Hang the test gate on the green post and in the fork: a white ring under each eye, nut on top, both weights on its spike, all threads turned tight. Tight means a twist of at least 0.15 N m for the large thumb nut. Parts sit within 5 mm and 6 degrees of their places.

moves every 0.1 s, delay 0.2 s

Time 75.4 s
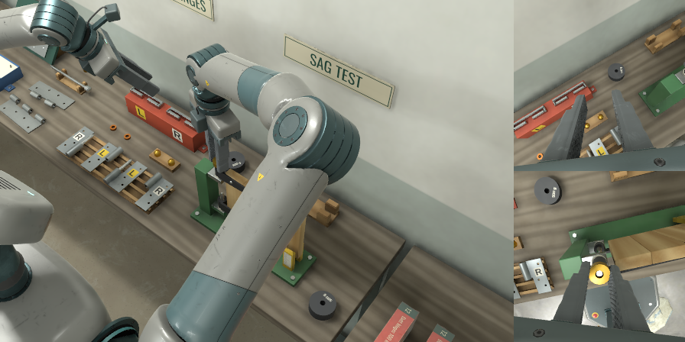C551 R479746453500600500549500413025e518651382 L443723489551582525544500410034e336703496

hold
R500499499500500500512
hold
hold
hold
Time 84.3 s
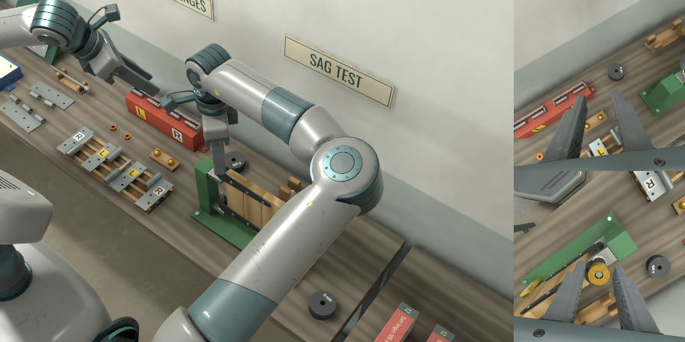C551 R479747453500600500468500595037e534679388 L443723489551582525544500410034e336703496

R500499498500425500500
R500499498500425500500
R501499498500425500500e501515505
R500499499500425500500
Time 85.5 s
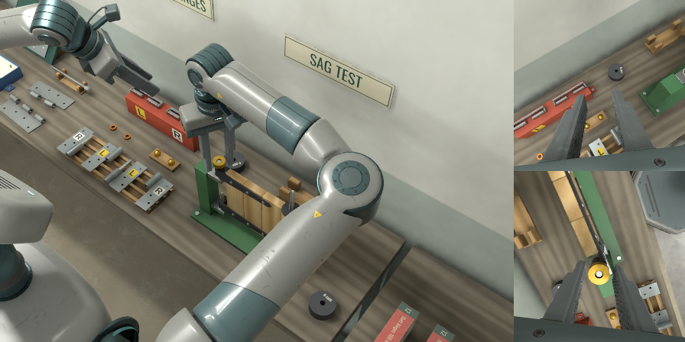C551 R479747453500600500406500465037e535689390 L443723489551582525544500410034e336703496

hold
hold
R500499499500503500500
R500499499500523500500
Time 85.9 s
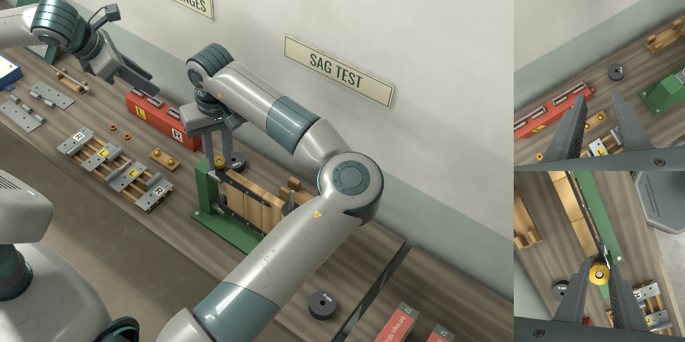C551 R479747453500600500406500465025e535689390 L443723489551582525544500410034e336703496

R500499499501545500500
R500499499501563500500e497486498
R500499499501571500500
R500499499500574500500
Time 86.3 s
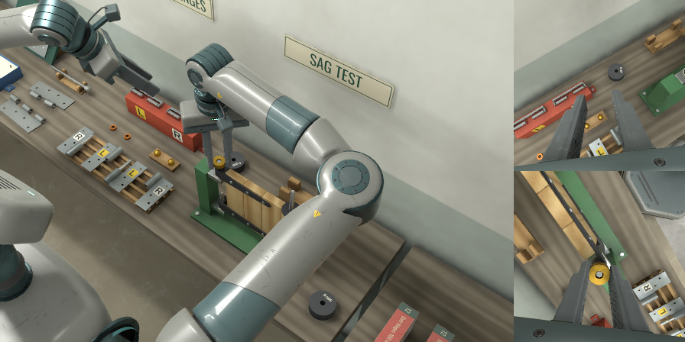C551 R479747453500600500400500502025e535687390 L443723489551582525544500410034e336703496

R500499499500575500500
R500499499500575500500e496484497
R499499499501576499500
R499499499501576499500
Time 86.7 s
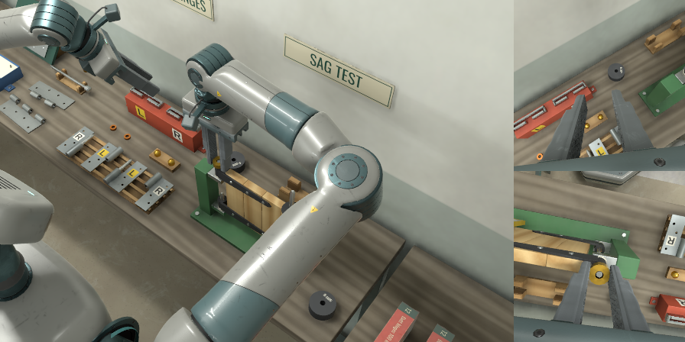C551 R479747453500600500433500574025e534682388 L443723489551582525544500410034e336703496

R499499499500576500500e494481496
R499499499501575500500
R499499499501575500500
R499499499501575500500
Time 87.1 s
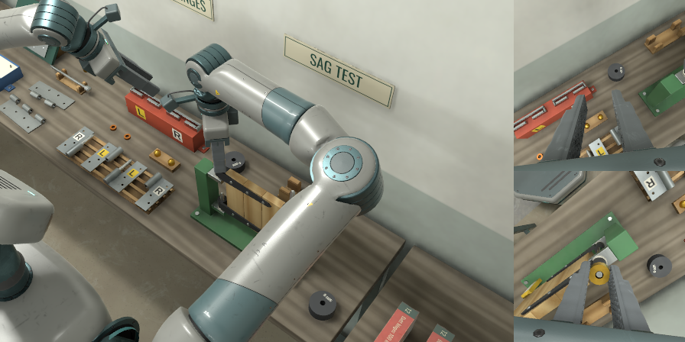C551 R479747453500600500511500599025e532676387 L443723489551582525544500410034e336703496

R499499499501575500500e491479496
R499499499501575500500
R499499499501576500500
R499499499501576500500e487477496
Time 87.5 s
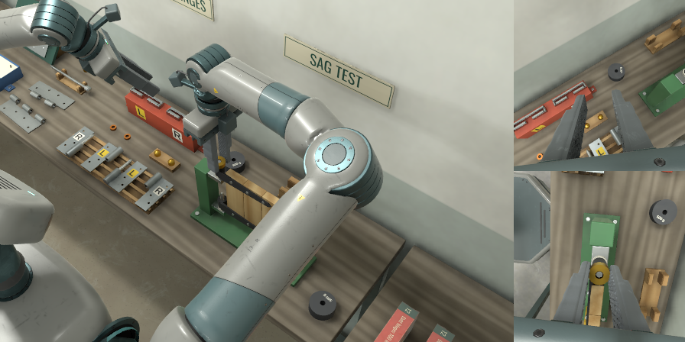C551 R479747453500600500574500567025e531671386 L443723489551582525544500410034e336703496

R499499499501576500500
R499499499501575500500
R500499499501575499500e482474497
R500499499500575499500
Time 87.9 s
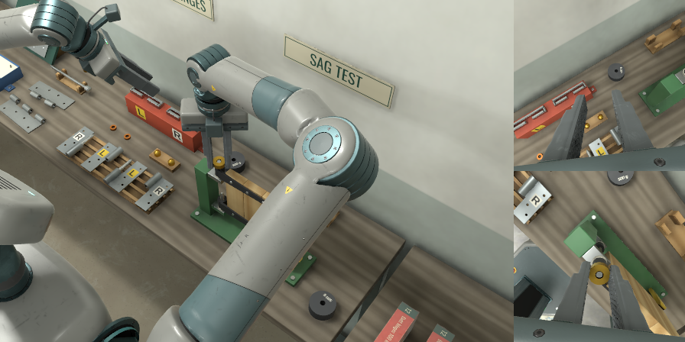C551 R479747453500600500598500480025e526661384 L443723489551582525544500410034e336703496

R500499499500572500500
R500499499500553500500
R500499499501531500500
hold
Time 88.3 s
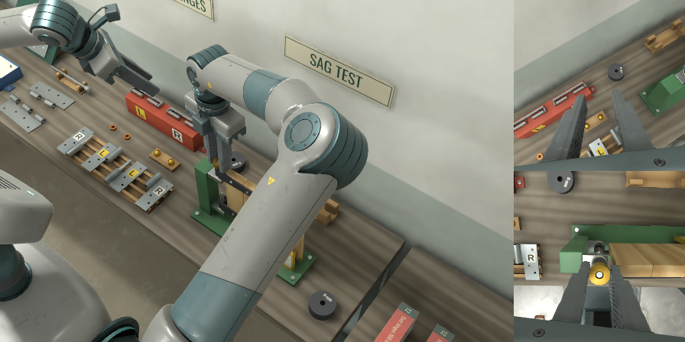C551 R479747453500600500563500422027e522655383 L443723489551582525544500410034e336703496

hold
R500499499500502500500
hold
R500499499500507500500
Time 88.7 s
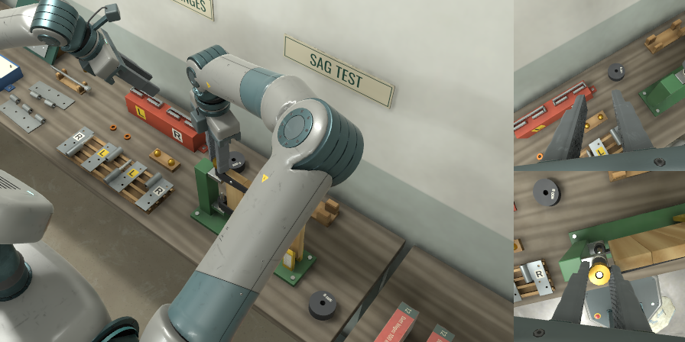C551 R479747453500600500548500412027e520653382 L443723489551582525544500410034e336703496

R500499499500517500500
R500499499500521500500
hold
hold
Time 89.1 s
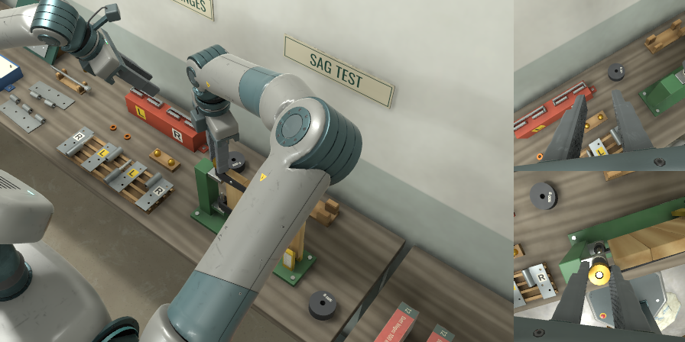C551 R479747453500600500536500407027e518651382 L443723489551582525544500410034e336703496

hold
hold
hold
R499499499501511500500e493495500
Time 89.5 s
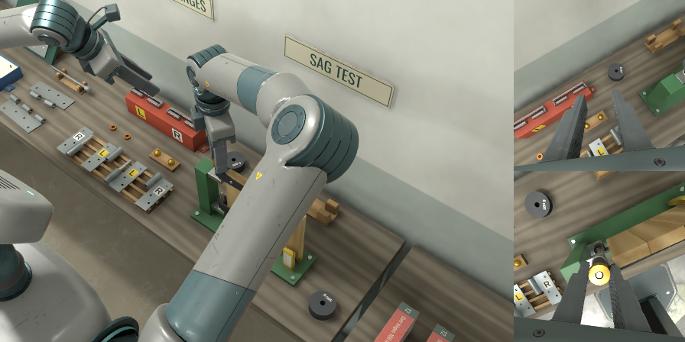C551 R479747453500600500530500405027e518651382 L443723489551582525544500410034e336703496

R499499499501520500500
R499499499500520500500
hold
R500499499500505500500
hold
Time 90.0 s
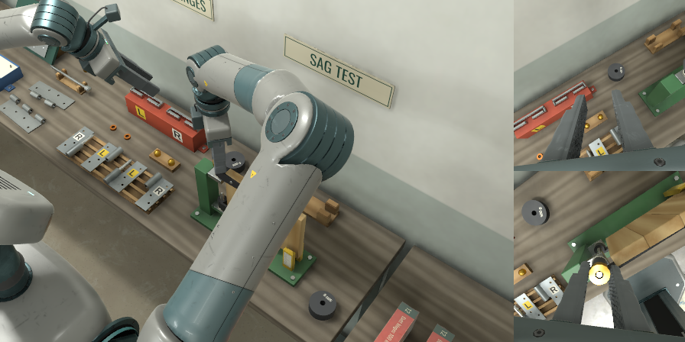C551 R479747453500600500513500401026e515648382 L443723489551582525544500410034e336703496

hold
hold
R501499499501511500500
R501499499501520500500
R500499499500520500500
